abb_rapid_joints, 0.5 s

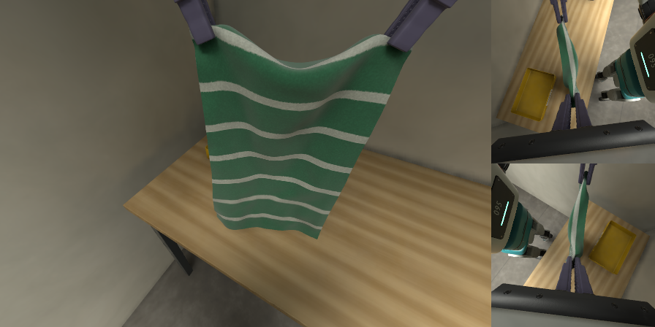R joints 131 35 -89 74 -48 107 -37, 433 -147 1319, 0 33 -94, 100 0 0, 8. L joints 125 28 -79 72 -53 107 -30, 434 88 1321, 0 -35 -94, -100 1 0, 11. Torso joints 398. Base. Head 6 45. Camera 151 8 1370, 71 7 -70, 10 -100 0
T_ROB_R: MoveAbsJ [130.9,35.3,-88.7,73.8,-48.1,107.0,-37.0], vmax, fine, tool0;
T_ROB_R: g_MoveTo 7.6;
T_ROB_L: MoveAbsJ [125.1,27.6,-78.7,71.8,-52.9,106.8,-30.0], vmax, fine, tool0;
T_ROB_L: g_MoveTo 10.5;
Set_torso [398.3];
Set_base [0.0,0.0,0.0];
Set_head [5.6,44.8];

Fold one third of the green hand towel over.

T_ROB_R: MoveAbsJ [130.9,35.3,-88.6,73.8,-48.1,107.0,-37.0], vmax, fine, tool0;
T_ROB_R: g_MoveTo 8.2;
T_ROB_L: g_MoveTo 5.0;
Set_base [-0.1,0.0,0.0];
